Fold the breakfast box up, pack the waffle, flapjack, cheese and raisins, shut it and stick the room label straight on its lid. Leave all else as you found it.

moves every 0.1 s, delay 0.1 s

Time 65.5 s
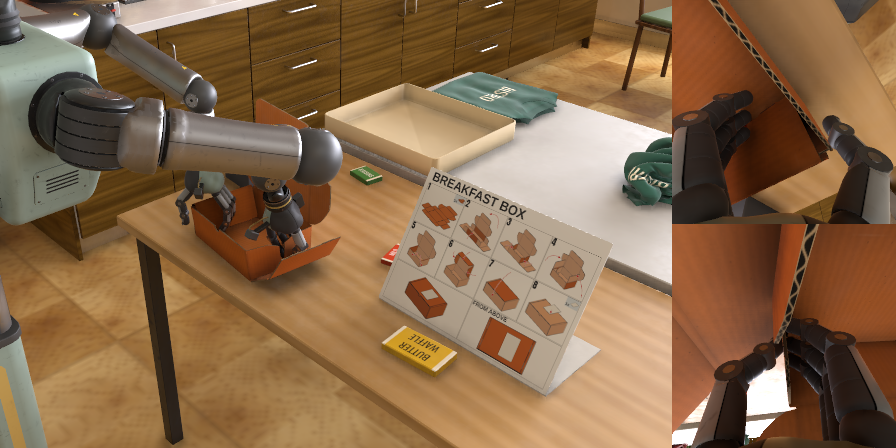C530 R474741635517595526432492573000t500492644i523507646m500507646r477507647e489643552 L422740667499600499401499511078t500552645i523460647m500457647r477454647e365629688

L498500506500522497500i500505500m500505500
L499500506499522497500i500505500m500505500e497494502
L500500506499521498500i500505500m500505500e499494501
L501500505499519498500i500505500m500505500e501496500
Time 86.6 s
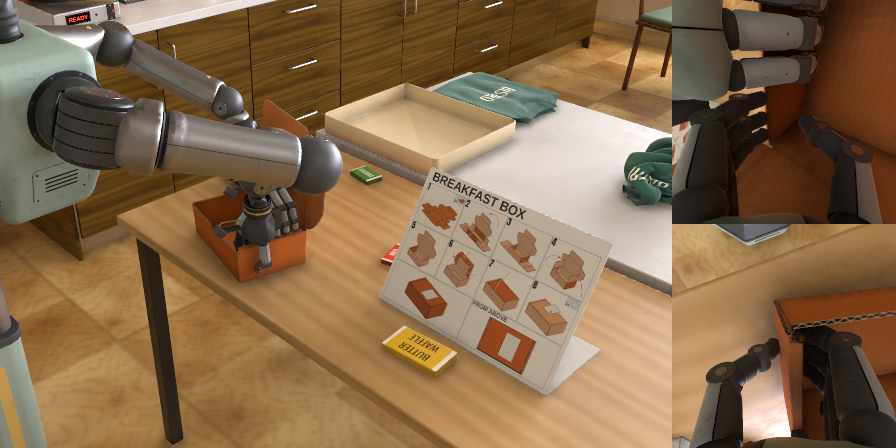C530 R454742622492599513450485585004t500489642i523510645m500510645r477510645e489645550 L469729638537578449464563569033t500526645i523473647m500475646r477476646e375637681

L496521504i500506500r500501500
L496524503i500508500m500506500r500503500
R499507501 L496526502i500511499m500509499r500506500
L496525502i500515499m500512499r500509500
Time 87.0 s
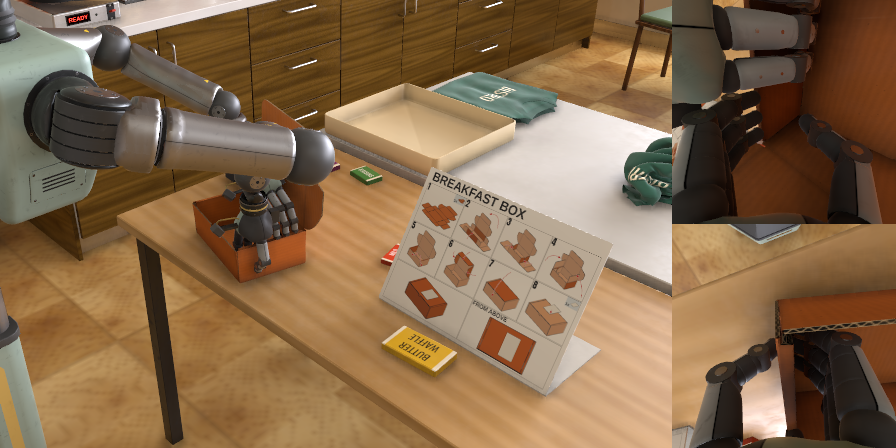C530 R454743622496600507450492586004t500489642i523510645m500510645r477510645e487645555 L469731639538575447466565568040t500526645i523466647m500468648r477469647e374639681

Li500519498m500516498r500512499
Li500522497m500518497r500515498
Li500525497m500521497r500517498
Li500527496m500523496r500519497
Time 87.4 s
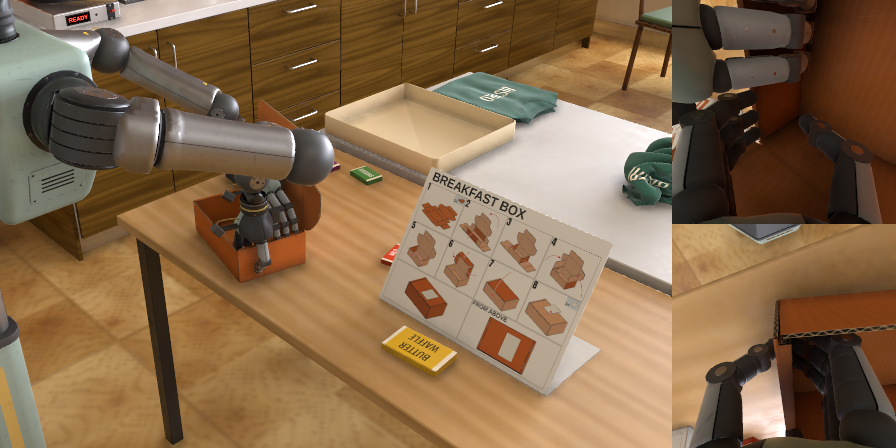C530 R454743622496600507450492586004t500489642i523510645m500510646r477510645e487645555 L468732639539574445467567567043t500526645i523464647m500465648r477467647e374641681

Li500528496m500524495r500520497
Li500529495m500524495r500520497
Rt500514494 Lt500503500i500526495m500521494r500517497
Rt500507497i500496498m500496498r500496498 L497518500t500507500i500522495m500517495r500512497
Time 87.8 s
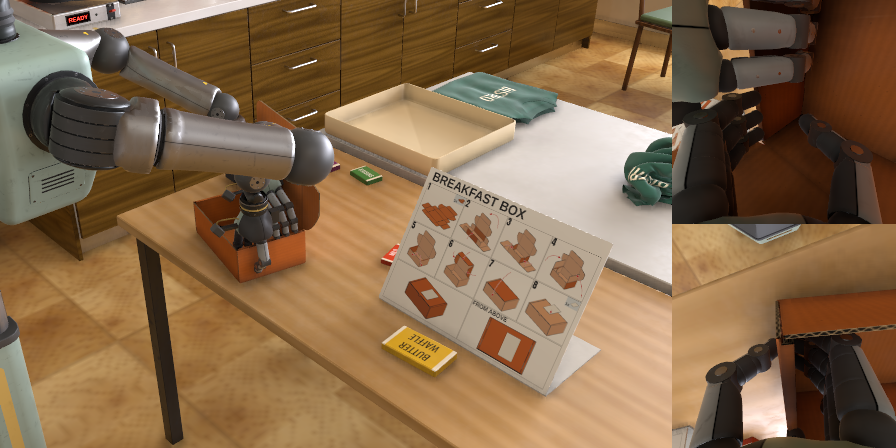C530 R454743622496600507450492586004t500489641i523511645m500510646r477510646e487645555 L469731639539573445468567566038t500526645i523469647m500470648r477471647e374641681

R499506501t500499500i500499500m500499500r500499500 L499508498t500510500i500518496m500512495r500507498
Ri500501500m500501500r500501500 L498496498t500511500i500512497m500507496r500501499
L496484500t500512500i500505499m500500498r500494500e501481505
Rt500500499i500501500m500501500r500501500 L486474509504499502500t500512500i500499500m500493500r500484501
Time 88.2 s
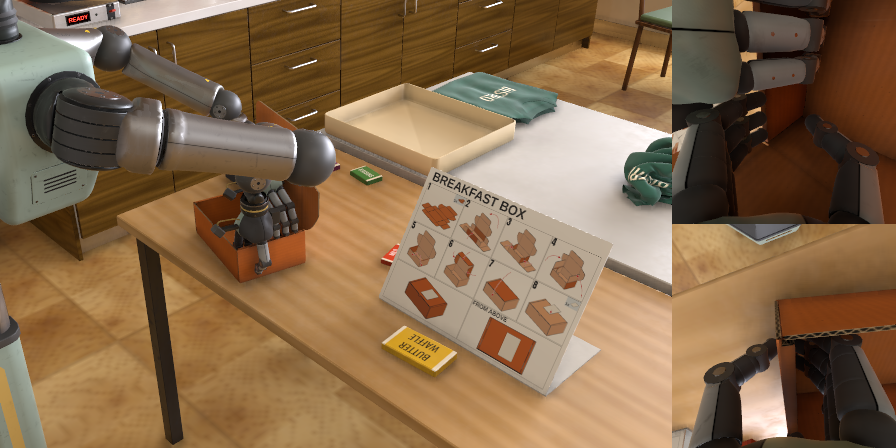C530 R454744623495600507450491586007t500487642i523512646m500512646r477512646e486646556 L469729638537577447464564568042t500536645i523475646m500476644r477475646e374637682

Rt500499500i500502500m500502500r500501500 L473468521505500503500t500510500i500486502m500481502r500481501
Rt500494501i500507500m500506500r500506500 L463472529509500507500t500507500i500480501m500482502
R498499499t500486502i500511500m500511500r500513500 L460477534515500512500i500482500m500486501r500492500
R500489500t500483503i500513501m500514501r500515501 L462484536517500515500e499462503
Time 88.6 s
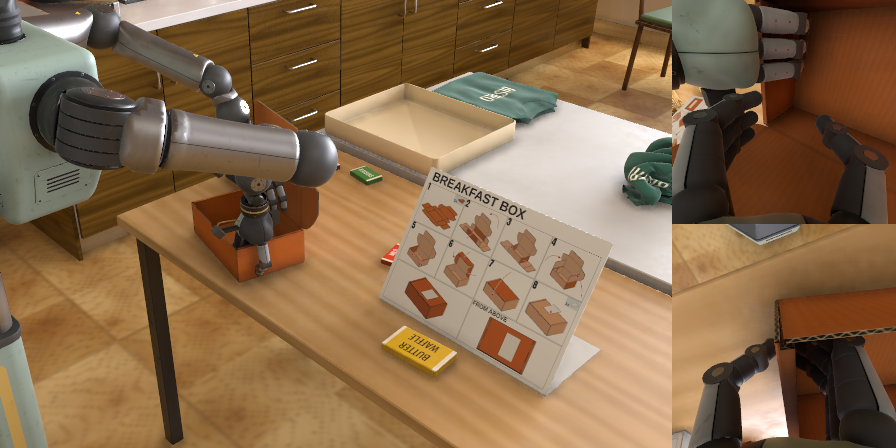C530 R453744623495600507449492586014t500484642i523516646m500516646r477516646e487646555 L457718649532584456459554574070t500546645i523462647m500459646r477456647e365623689

R501473499t500483502i500514501m500514501r500514501e505481502 L463488540517500515500e501464499
R501458499t500485501i500513500m500513500r500512500e508464503 L464493544513500512500e495475500
R500448499500499500500t500486501i500513500m500512500r500511500e509453504 L465497547507500507500e487485505
R503452494500493500500t500487500i500512500m500512500r500512500e508457497 L465501549504502503500
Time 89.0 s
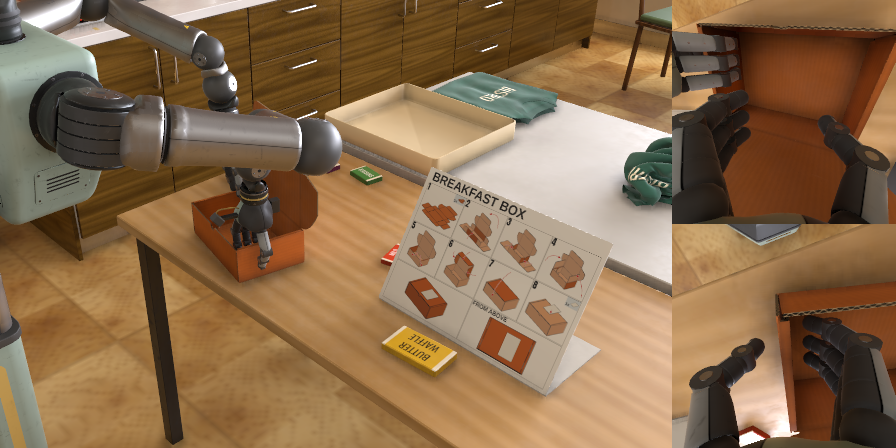C530 R454731622495600507449491586049t500465644i523532646m500532647r477532647e490632556 L441714666515596475451529582075t500547645i523455646m500454646r477454647e361611690

R510464486500483499500t500487500i500512500m500512500r500512500e508464488 L464502548503506501500
R515480480499476499500t500487500i500512500m500512500r500512500e507471485 L463502546503510501500
R517491478499473499500t500487500i500512500m500512500r500511500e507479483 L463502543504514501500
R518497477500472499500t500488500i500512500m500512500r500511500e505487480 L462501542505517500500e479500506
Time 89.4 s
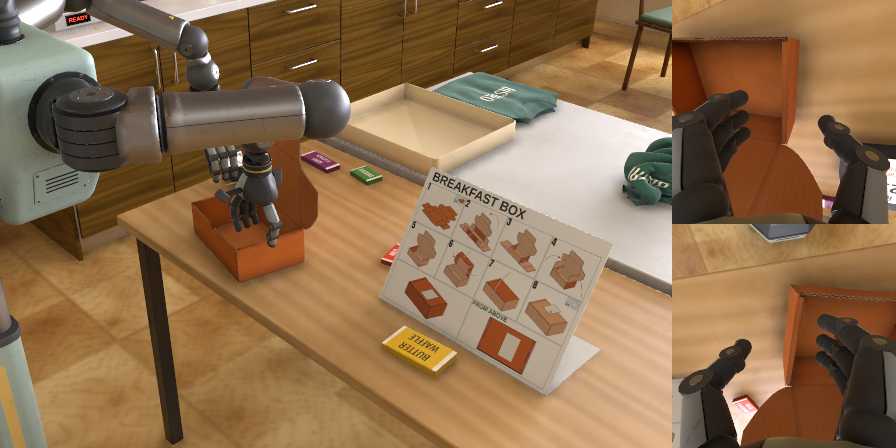C530 R458718618495600506432492573074t500453645i523545646m500545647r477545647e492621551 L427714685512597478458525587075t500547645i523455646m500454646r477454647e352609693

R517500477500472499500t500489500i500510500m500510500r500510500 L461501541506518500500e479507506
R516500477500472499500t500493500 L458503541506519500500e479506505
R517499477500472499500t500497500 L459502541506520500500e480506504
R517499478500472499500 L460502540505519500500e482506503
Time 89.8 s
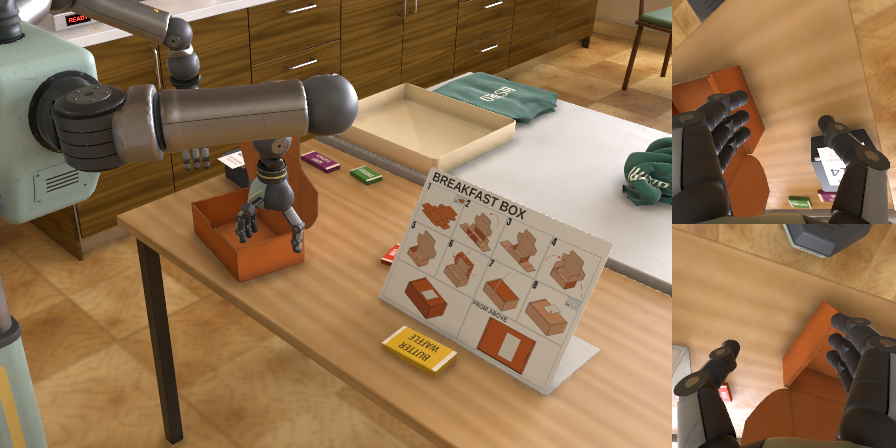C530 R466718608495600505408493538099t500440645i523557647m500557647r477557647e495616541 L410715704507598483483518597075t500547645i523455646m500454646r477454647e341609696

R517499477500472499500 L460501539505519501500e482507503
R517499477500472499500 L460501540506519501500e484506502
R517499477500472499500e501500480 L460502540506520500500e484506501
R516500477499473499500 L460502540506520500500e484504501
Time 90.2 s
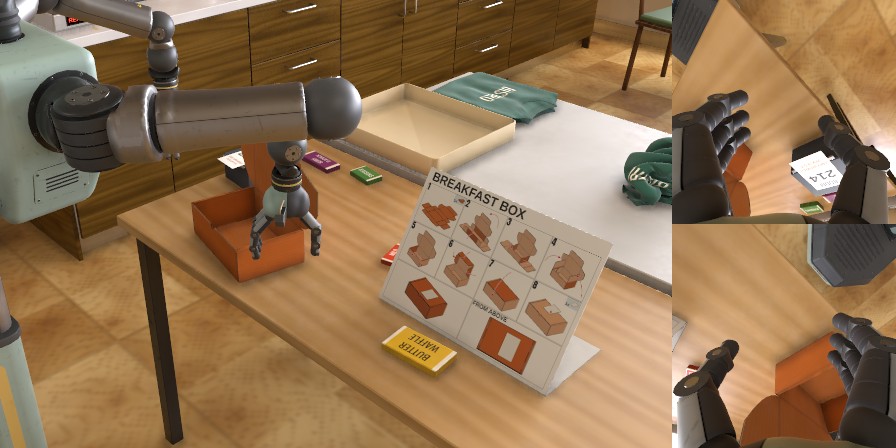C530 R475717597495600503401495491100t500440645i523558647m500558647r477558647e496614528 L390716724502600490515509598075t500547645i523455646m500454646r477454647e329612697

R516499477500473498500 L460501540506519500500e484505501
R517499478500472498500 L464501536505516500500e489507500
R517499477500472499500 L471501528504513500500e492506500
R517499477500472499500 L483500516503509500500e496505500
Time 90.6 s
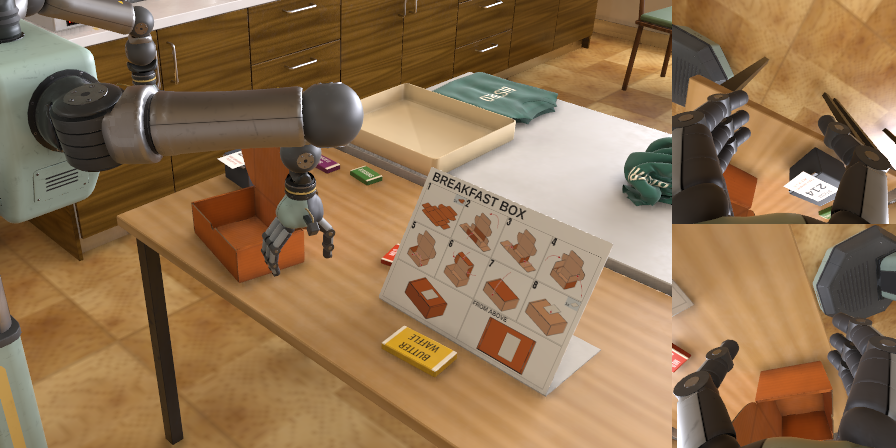C530 R481717589496600502410497456100t500440645i523558647m500558647r477558647e496612522 L375717739501600497538503593075t500547645i523455646m500454646r477454647e324614697

R518499477500472499500 L493499506e500503500
R517499477500472499500
R517499477500473499500
R516499478500473499500
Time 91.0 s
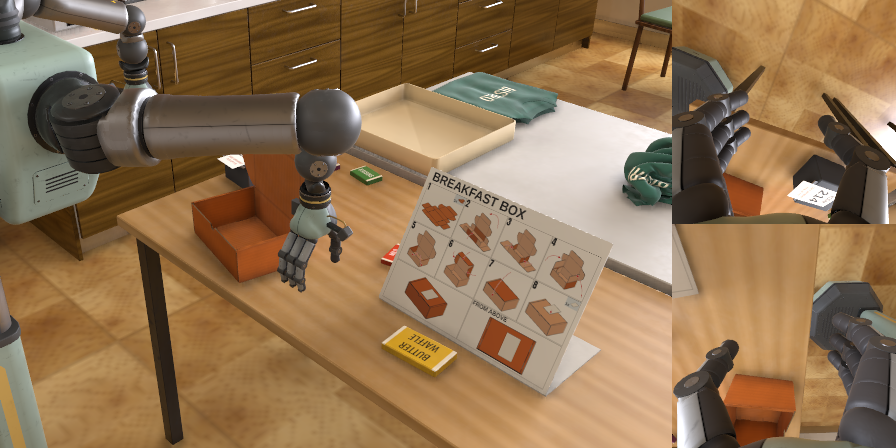C530 R490717578497600501440499420100t500440645i523558647m500558647r477558647e495611510 L371718744501600499545501589075t500547645i523455646m500454646r477454647e322615697

R515499479500474499500
R511499485500481499500
R504500493500492499500
R500500498
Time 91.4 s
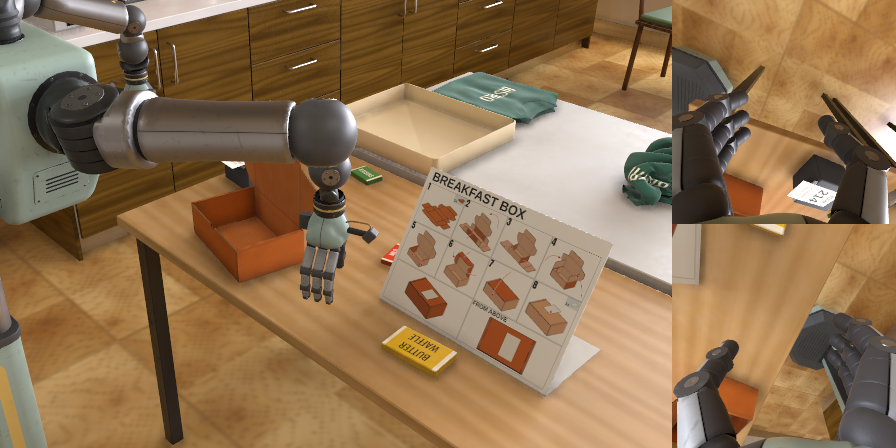C530 R496716571498600501467500406101t500440645i523558647m500558647r477558647e493611504 L371717743501600499545501589075t500547645i523455646m500454646r477454647e322615697

hold
hold
hold
hold
R499499498 L500498497
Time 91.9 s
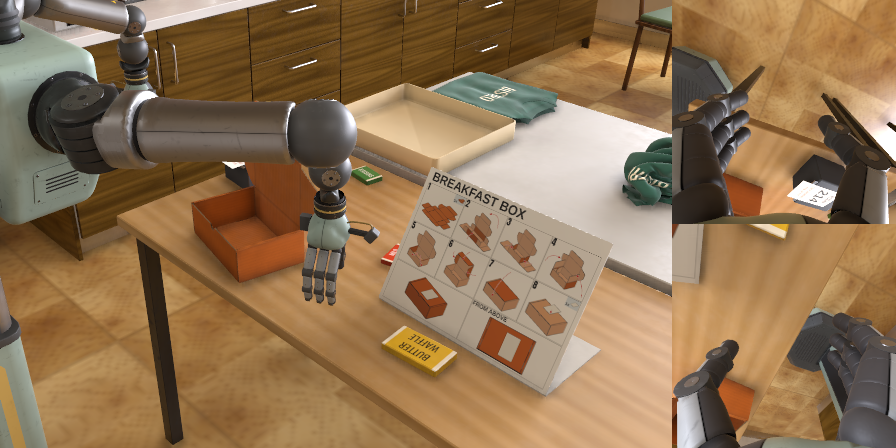C530 R496717571499600501468500405101t500440645i523558647m500558647r477558647e493612504 L371718744501600499545501589075t500547645i523455646m500454646r477454647e322615697

hold
R500499498
hold
hold
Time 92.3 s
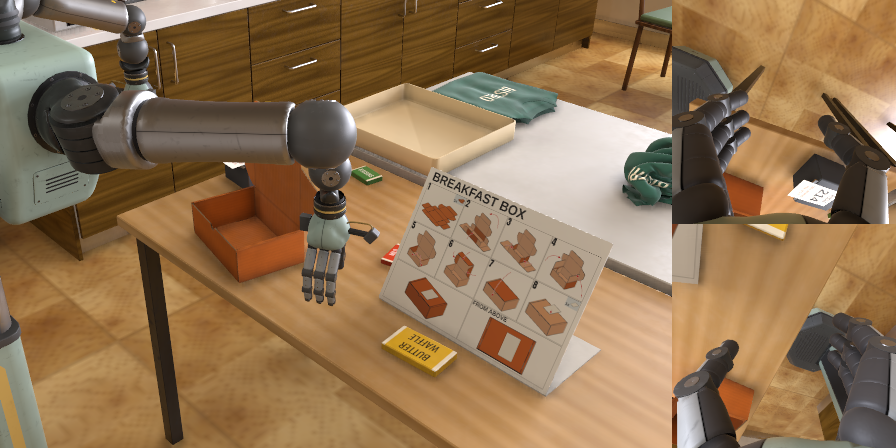C530 R496716571499600501468500405101t500440645i523558647m500558647r477558647e493612503 L371717743501600499545501589075t500547645i523455646m500454646r477454647e321615697

hold
B505501495
B514503487
R500500500 B524504477
B532505469
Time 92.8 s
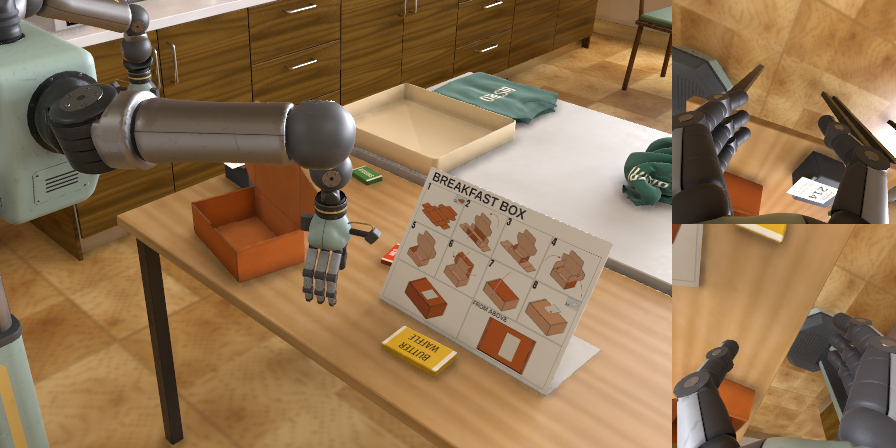C530 R498716570499600501466501406101t500440645i523558647m500558647r477558647e494612503 L378717745501600499547500588075t500547645i523455646m500454646r477454647e330615703

B540506461
B545508456
B549508453
B552508450
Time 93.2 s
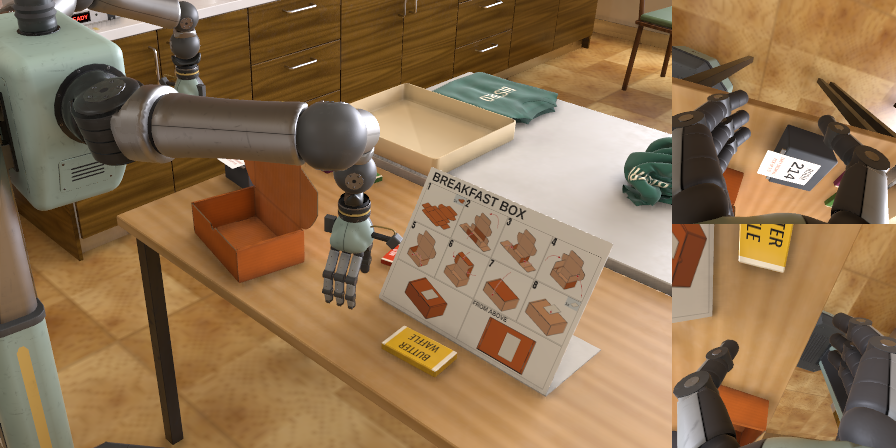C530 R509717568499600501456500410101t500440645i523558647m500558647r477558647e497612502 L407718755500600499556501583075t500547645i523455646m500454646r477454647e352615715

B552507449
B550507450
B546507455
B541507460
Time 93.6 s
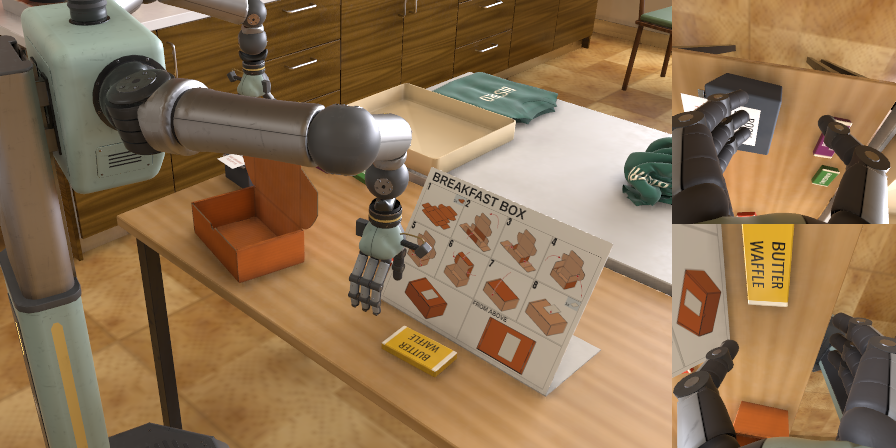C530 R525717561499600501442500419101t500440645i523558647m500558647r477558647e502612497 L456718763500600499569501572075t500547645i523455646m500454646r477454647e399615734

B533505468
B525504475
B516503484
hold
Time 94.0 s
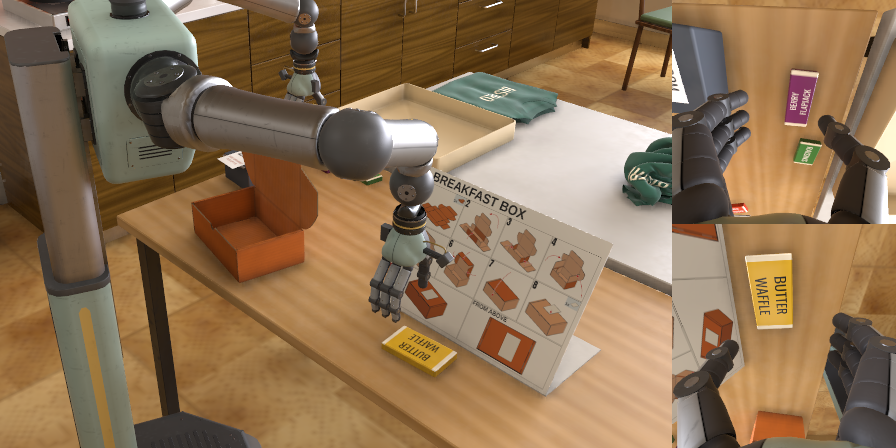C530 R532716557499600501435500424101t500440645i523558647m500558647r477558647e504612495 L481718763500600499575501566075t500547645i523455646m500454646r477454647e417614739

hold
hold
R504513500t500504500i500497500m500498500r500497500 B501500500
R512530501t500508500i500493500m500494500r500494500e511514513
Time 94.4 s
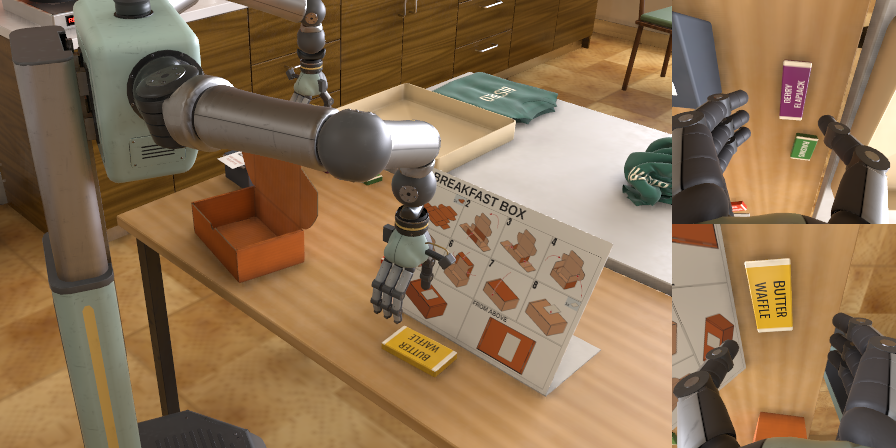C530 R533717556500600501434501425100t500440645i523558647m500558647r477558647e505612496 L483717763500600499576500565075t500547645i523455646m500454646r477454647e420615740

R516541502499501500500t500511500i500490500m500491500r500491500e513524515
R515544502t500510500i500489500m500489500r500490500e512526518
R507541500t500507500i500489500m500489500r500489500e509520515
R502534499t500505500i500495500m500496500r500496500
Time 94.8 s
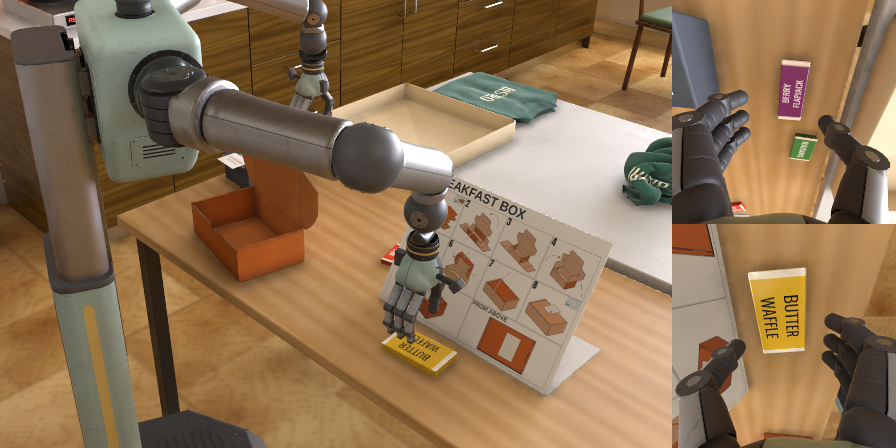C530 R540735557499600500434499425080t500450645i523547647m500548647r477548647e510622503 L485718763500600499576501565075t500547645i523455646m500454646r477454647e420615740

R500528499t500505500i500496500m500496500r500495500
R499521499t500496500i500499500m500499500r500499500
R499511500t500501500i500495500m500495500r500496500
Rt500503500 L500499499
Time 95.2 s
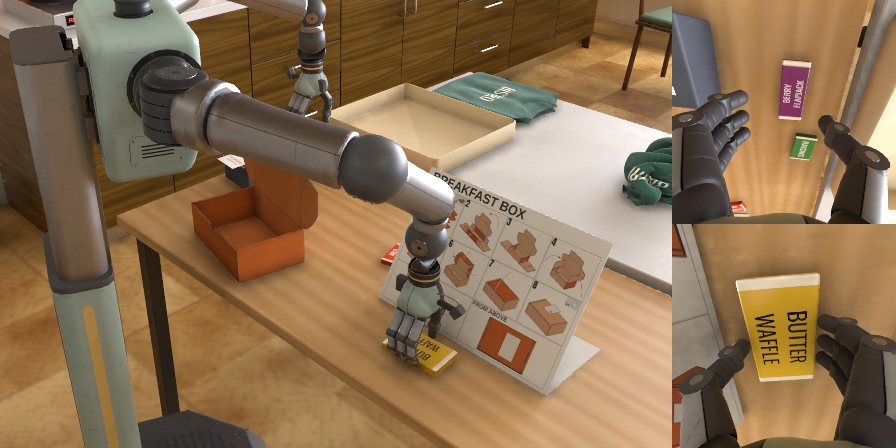C530 R540746557499600500434500425074t500451645i523543647m500543647r477543647e512627506 L484717763500600499576501565075t500547645i523455646m500454646r477454647e420615740

Rt500506500i500494500m500494500r500494500
R499499499t500508500i500494500r500494500
Rt500509499i500494499m500494499r500494499
R499497499t500511499i500493499
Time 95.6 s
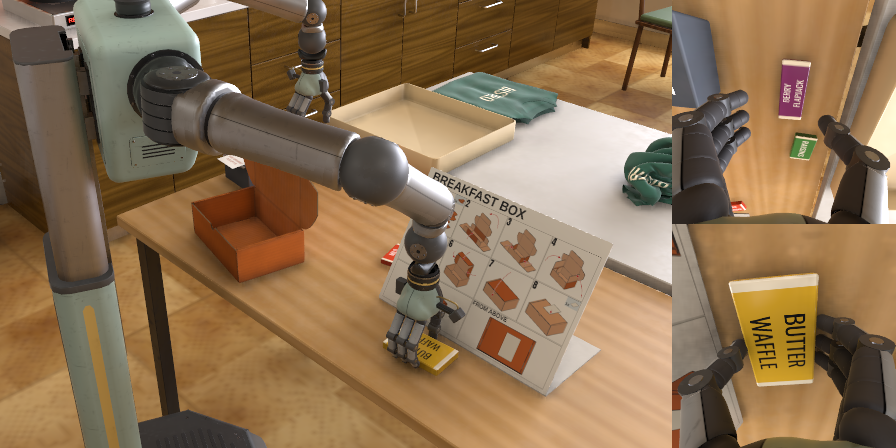C530 R540746557500600501434500425071t500451645i523540647m500540647r477540647e512627505 L484717763500600499576501565075t500547645i523455646m500454646r477454647e420614740

R500486499t500512499m500494499r500494499
R500475500t500513500
R499480500
Rt500514499i500492499m500493499r500493499
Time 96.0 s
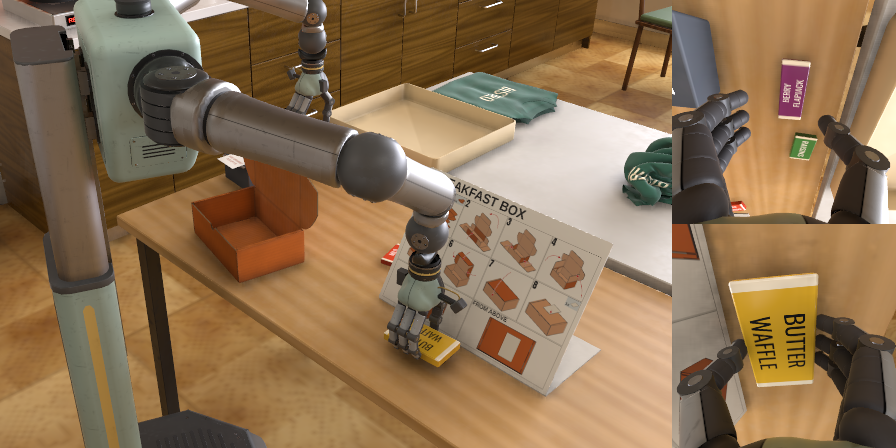C530 R540739557500600501434500425071t500452645i523540646m500540647r477540647e510623503 L484717763500600499576501565075t500547645i523455646m500454646r477454647e420614740

hold
hold
R500480500500501500500
R497462501500503500500
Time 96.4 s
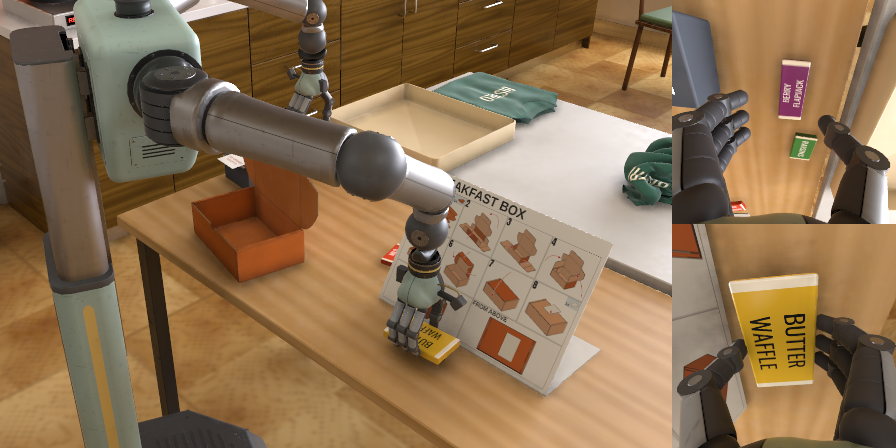C530 R540736557500600500433500425070t500452645i523540646m500540646r477540646e510622502 L484717763500600499576501565075t500547645i523455646m500454646r477454647e420615740

R483458508501512500500e495482492 Le503500499
R469466514500521500500
R462475519500526500500
R460483522500529500500
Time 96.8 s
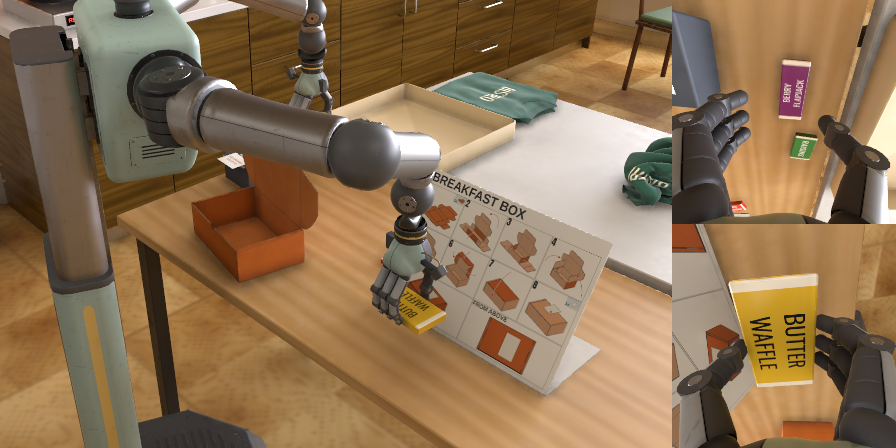C530 R531722561500600501419501442070t500452645i523540646m500540646r477540646e508617499 L484717763500600499576500565075t500547645i523455646m500454646r477454647e420614740

R460489524499530500500
R460491526499529501500
R461493529499529501500
R461495531499530501500e518500536
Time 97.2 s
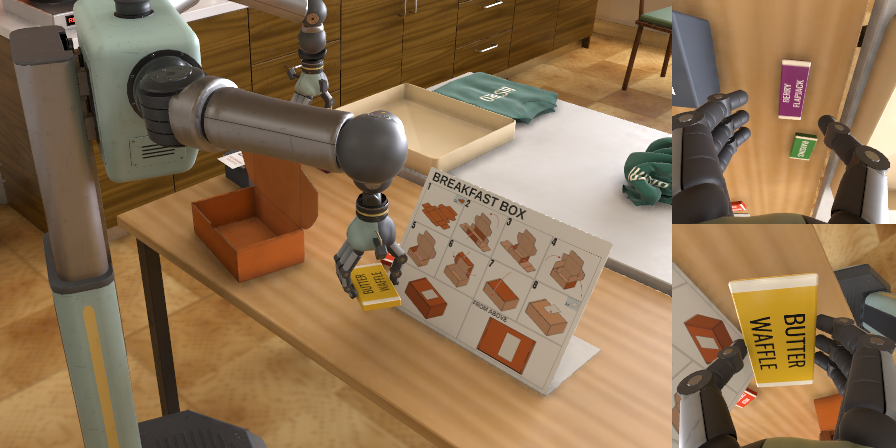C530 R511717574499600500401499487070t500452645i523540646m500540646r477540646e512617506 L484717763500600499576501565075t500547645i523455646m500454646r477454647e421614740

R461497533499530501500e520493543
R462498534499529501500e519490550
R463498534499529501500
R461498534499530502500e512503552
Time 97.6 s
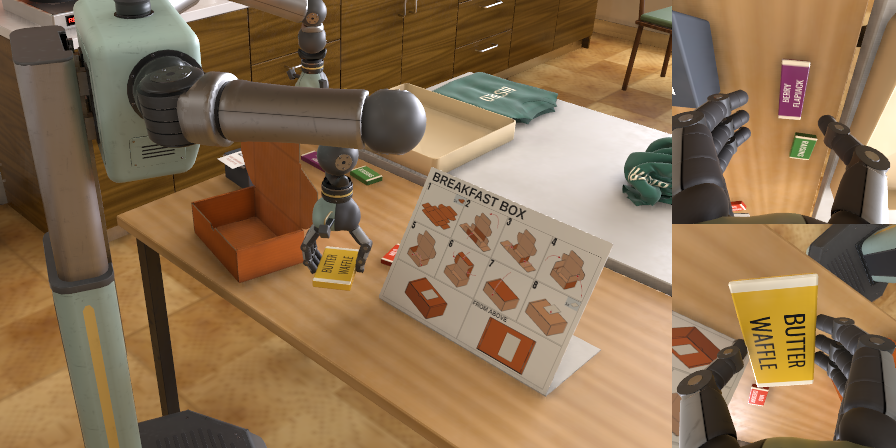C530 R494717588497600498405498531070t500452645i523540646m500540646r477540646e520615527 L484717763500600499576501565075t500547645i523455646m500454646r477454647e421614740

R461498537499530501500e510495558
R461499541500529501500e504496565
R464499544500526500500e499503564
R465498548500524500500e494499566
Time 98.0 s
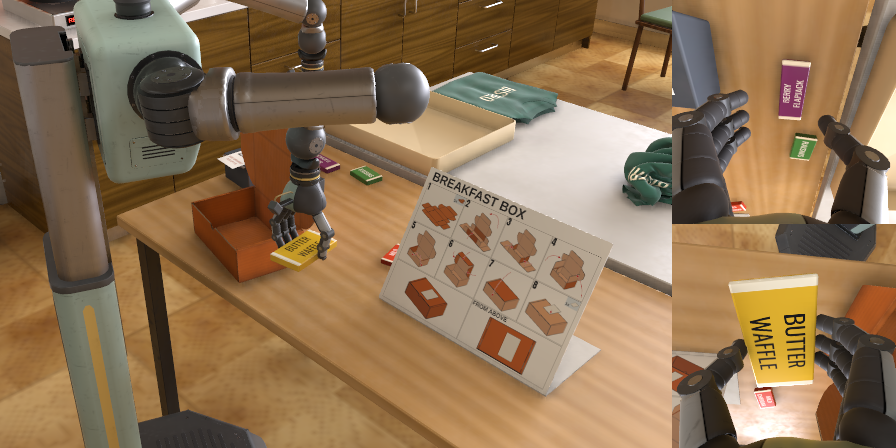C530 R478716606495600497426498567070t500452645i523540646m500540646r477540646e522614555 L484717763500600499576501565075t500547645i523455646m500454646r477454647e420615740

R467499551501521499500e486494570
R470500551501516498500e483498563
R470500551502512498500e479504558
R470500549502508498500
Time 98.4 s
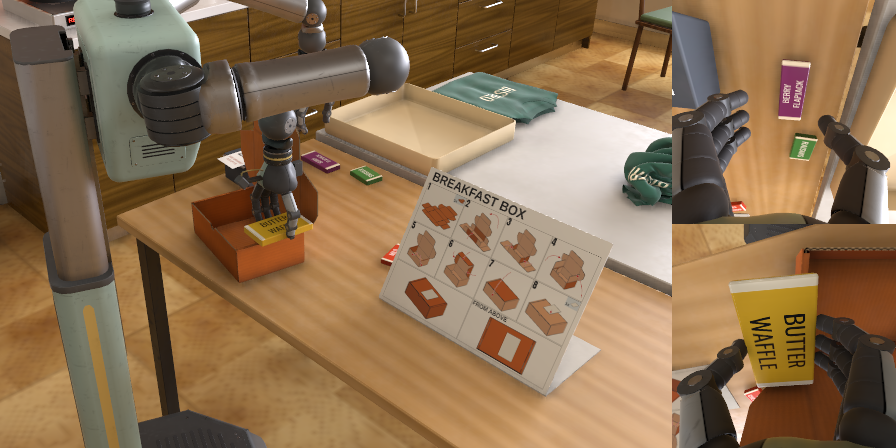C530 R465717626496600498444499583070t500452645i523540646m500540646r477540646e517613578 L484717763500600499576501565075t500547645i523455646m500454646r477454647e421614740

R471504548502504498500
R473512544502502498500
R482530529
R492547512
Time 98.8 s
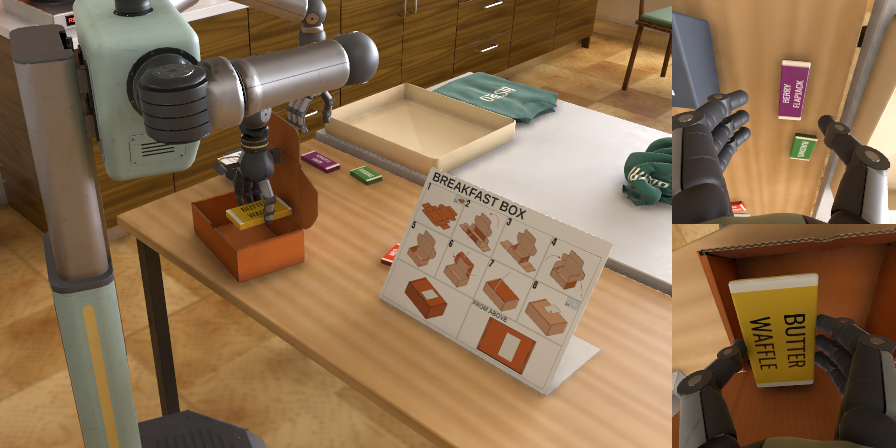C530 R453721646499600500449499586070t500452645i523540646m500540646r477540646e506618600 L484717763500600499576501565075t500547645i523455646m500454646r477454647e421614740

R498550501
R501543497
R500531497
R499519498e498522497
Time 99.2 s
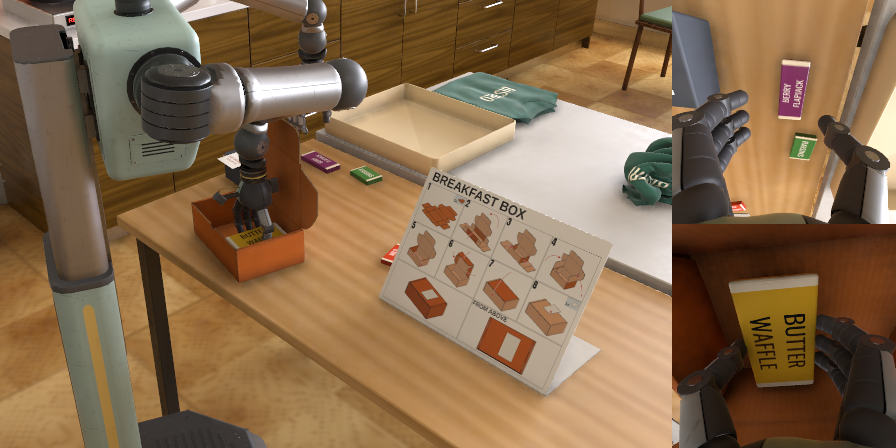C530 R452742648499600501449499586070t500452645i523540646m500540646r477540646e500633604 L484717763500600499576501565075t500547645i523455646m500454646r477454647e421614740

R499509499e500516496
hold
hold
hold
hold
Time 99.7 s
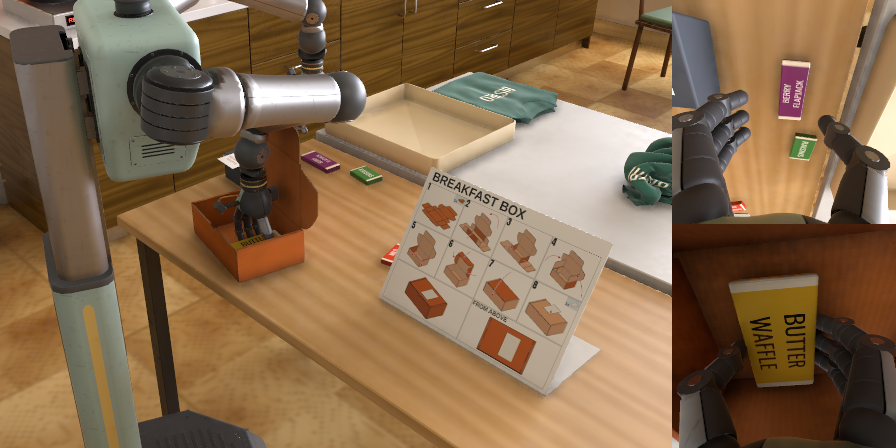C530 R452744648499600501449499586070t500452645i523540646m500540646r477540646e501637603 L484717763500600499576501565075t500547645i523455646m500454646r477454647e421614740

hold
R500499498
hold
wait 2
R497502496499499500500 L503512499t500497500i500504500m500504500r500503500
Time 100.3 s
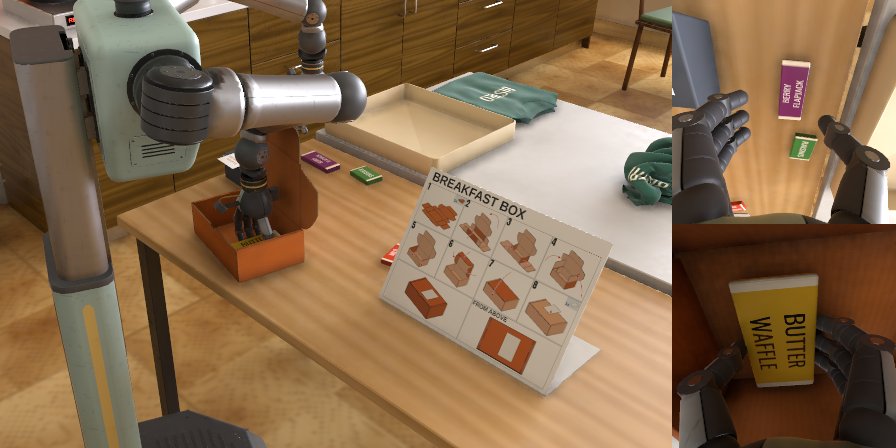C530 R452744648499600501449499586070t500452645i523540646m500540646r477540646e501637603 L484717763500600499576501565075t500547645i523455646m500454646r477454647e421614740

R496504495 L507527500t500493500i500508500m500507500r500507500
R497503496 L509538500t500490500i500510500m500510500r500510500
L510543500t500488500i500511500m500511500r500511500
L506538499501500499500t500489500i500510500m500511500r500511500
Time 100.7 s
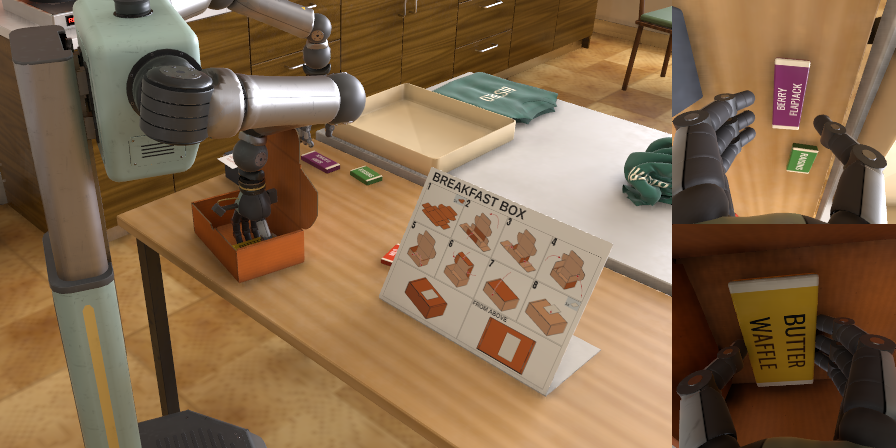C530 R451746647499600500448499586070t500452645i523540646m500540646r477540646e500638603 L488733764500600499576501565058t500539645i523464646m500464647r477464647e429623736

L501532499t500495500i500505500m500505500r500505500
R499500498500500499500 L499524499t500495500i500504500m500504500r500505500
L499519498t500497499i500501500m500501500r500502500
L500509499t500493498i500503499m500504499r500504499
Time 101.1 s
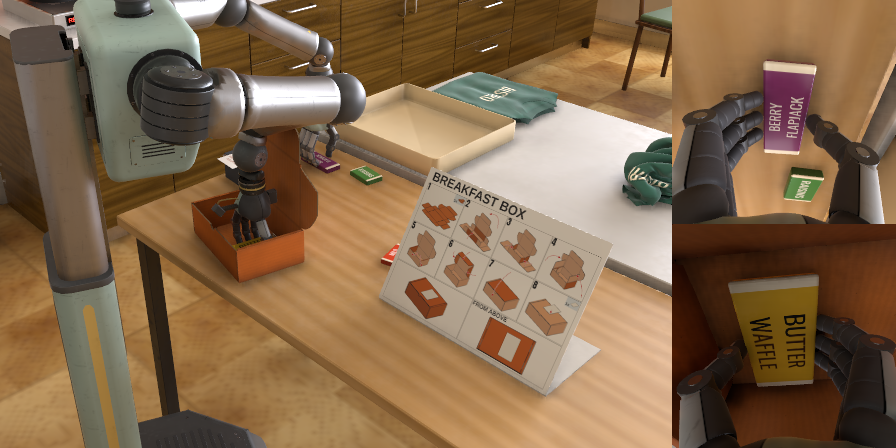C530 R451746647499600501448499586070t500452645i523540646m500540646r477540646e500638603 L489744764500600499576500565046t500533645i523470646m500469647r477469647e432630734

L499503499
Lt500492499i500504500
Lt500492499i500505500
Lt500491498m500505499r500505499
L499498499
L499487499t500489498i500506499m500506499r500506499
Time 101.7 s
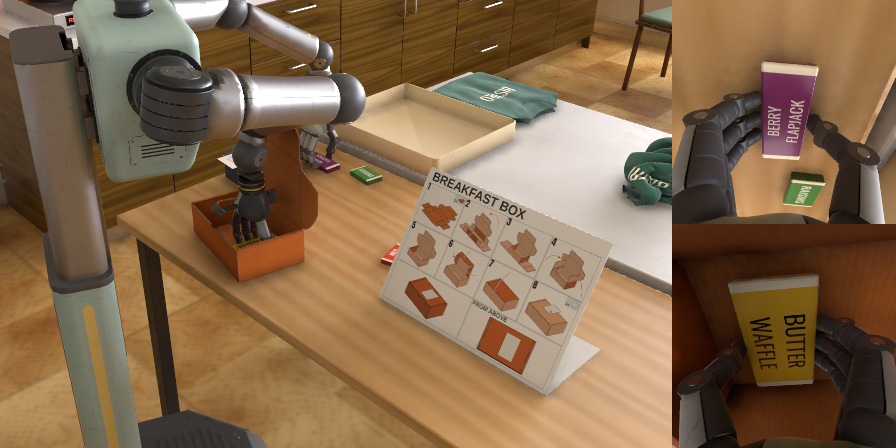C530 R451746647499600501448499586070t500452645i523540646m500540646r477540646e500638603 L489745764501600499576500565046t500533645i523469647m500469646r477469646e433632733

L499475499
L499478498t500487498i500507499m500507499r500507499
L499490498
hold
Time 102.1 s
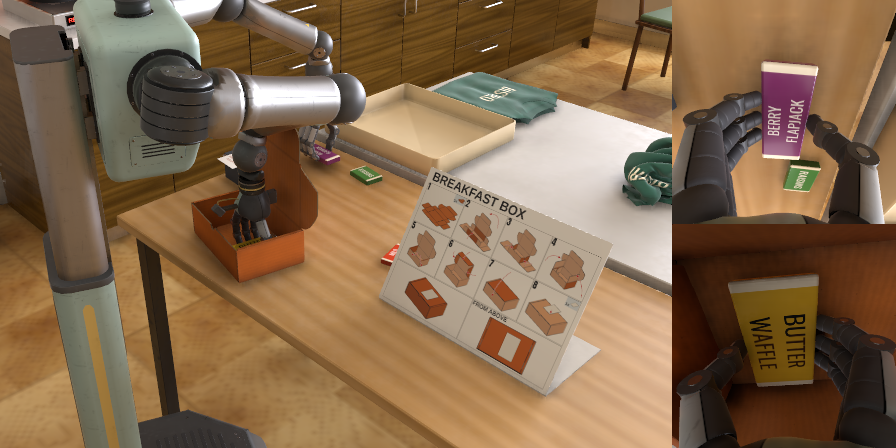C530 R451746647499600501448499586070t500452645i523539646m500540646r477540646e500638603 L489739764501600499576500565045t500533645i523470647m500469646r477469647e430627735

hold
hold
hold
L499498498
L499498497
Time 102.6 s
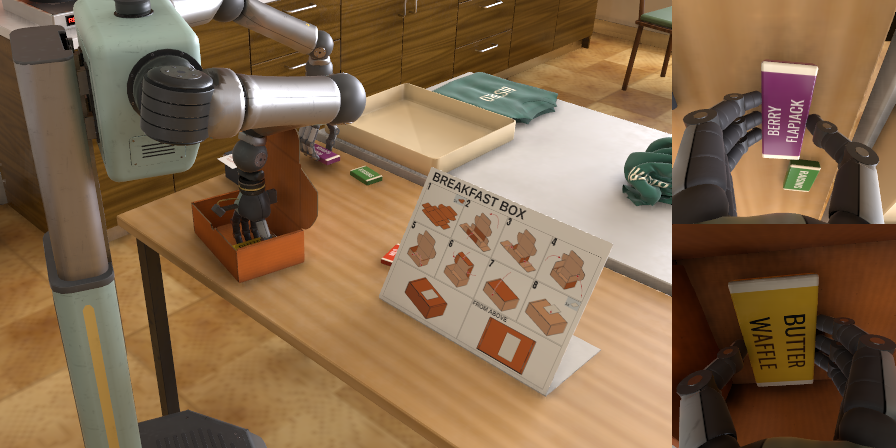C530 R451746647499600501448499586070t500452645i523539646m500540646r477540646e500638603 L489739764501600499576500565045t500533645i523470647m500469646r477469647e431627735

hold
hold
L500498499
hold
Rt500507500i500496500m500497500r500497500 L499488499
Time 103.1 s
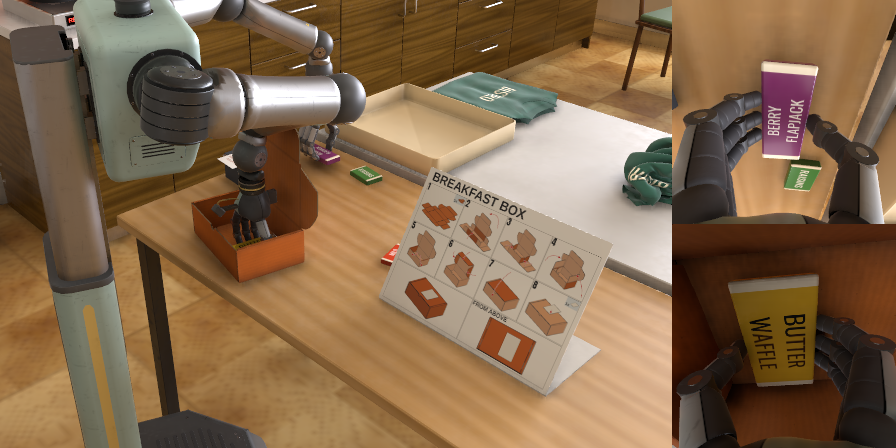C530 R451746647499600501448499586070t500452645i523539646m500540646r477540646e500638603 L489739764501600499576500565045t500532645i523470647m500469646r477469647e431627735

R500499499t500501500i500499500m500499500r500499500 L499471499
Rt500499500i500501500m500501500r500501500 L496456497500499500500
R499499499 L489449493500497500500
R499490499t500499500i500501500m500501500r500501500 L476456485500492500500e468476512
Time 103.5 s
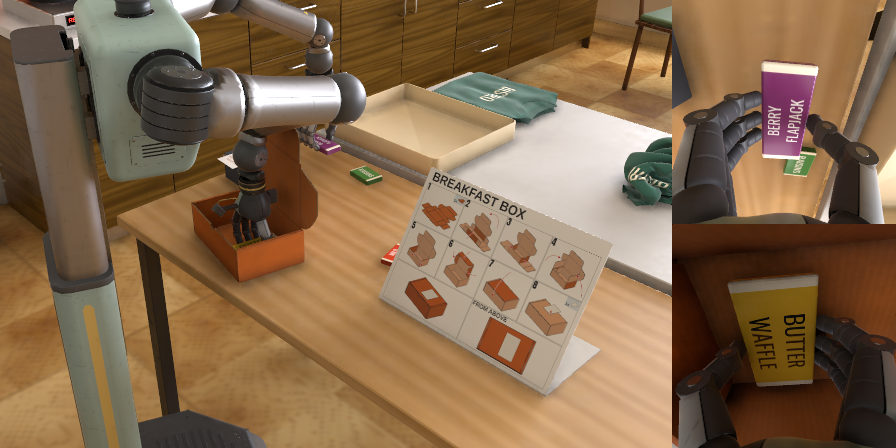C530 R452746647499600500448499586073t500450645i523540646m500540646r477541646e500638603 L488728764501600499575500566045t500533645i523470647m500470646r477469647e427621737

R499473499i500501500m500502500r500502500 L461474477500486501500e456484513
R499457500t500495500i500505500m500505500r500505500 L452489471500482501500
R499447499t500494500i500510500m500510500r500509500e509467498 L448497468499481501500
R506447492t500496500m500508500r500508500e510454494 L450496468499480500500
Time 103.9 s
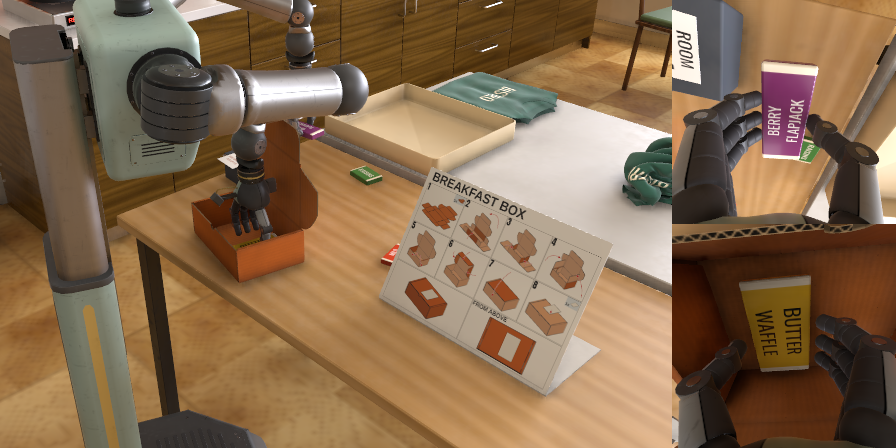C530 R451736646499600500448499586076t500449645i523542646m500543646r477543646e502632603 L474717755500600500562500578045t500533645i523470647m500470646r477469647e407614743

R514461475499500501500t500499500e518459479 L450499469500480501500
R523475462499500502500t500502500i500502500e525472464 L451499467500480501500t500487497i500508498
R529489454499500502500 L452499466499479502500
R530496450499500502500 L453500466499477503500
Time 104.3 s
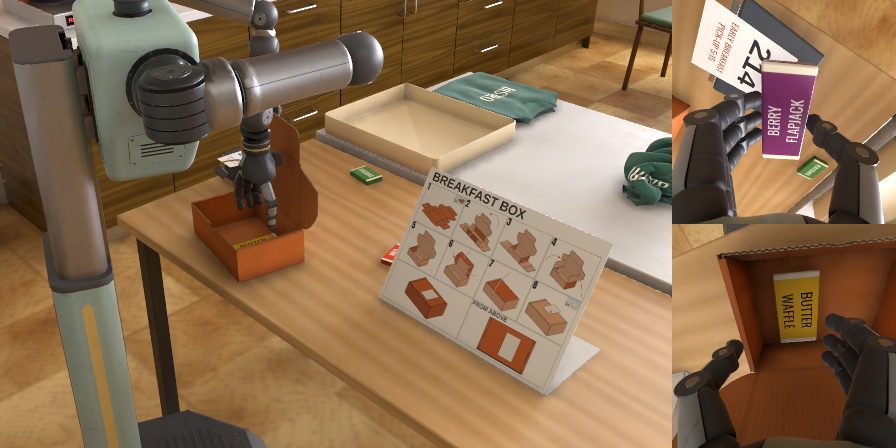C530 R459718635498600500448499586087t500446645i523551646m500550646r477551646e513615588 L449716740500600500532500595045t500533645i523470647m500470646r477469647e380619743

R530498449498500502500 L452501465499476504500
R529498450 L452501465498476504500
R529498451499500501500 L454501465498476504500
R534498455499501501500e509490440 L459502460499475504500
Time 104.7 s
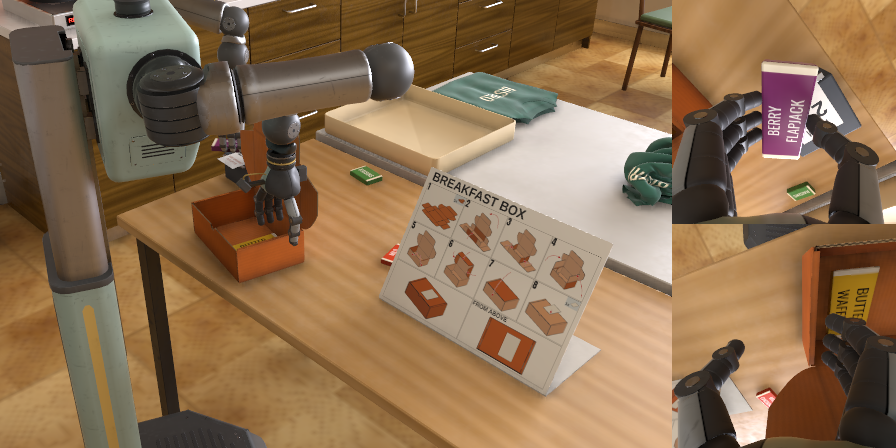C530 R471717617496600499448499586086t500447645i523551646m500550646r477551646e520614570 L432717727496600498501502600045t500533645i523470646m500470646r477469647e367622741

R541497466499504500500 L472501453499476504500
R549496482499506499500 L489501448499478504500
R552496503500508498500 L510501448499483504500
R544496514501508498500 L518502456499489503500
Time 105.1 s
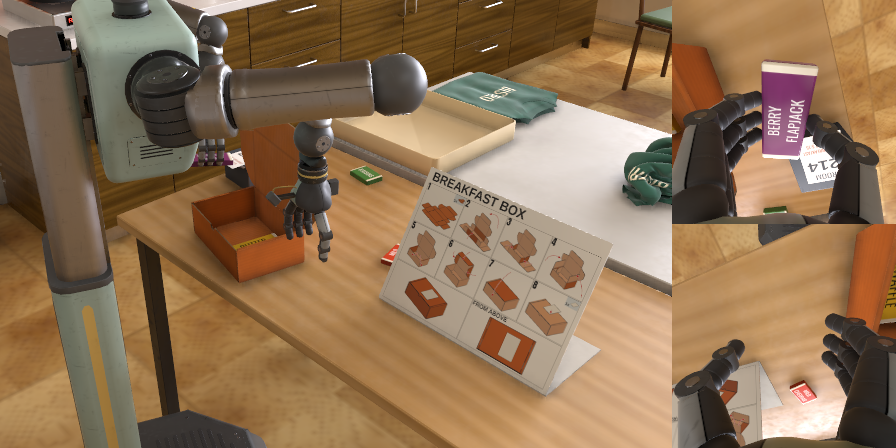C530 R488716603495600498453499588086t500447645i523551646m500550646r477551646e522610546 L419718707492600495466503594045t500533645i523470646m500470646r477469647e364623739

R526497513501505498500 L513501473499494502500
R512498508500503498500 L507499484500496501500
R507497507500503499500 L503498487500497500500
R507498506501503499500 L504499487499498500500
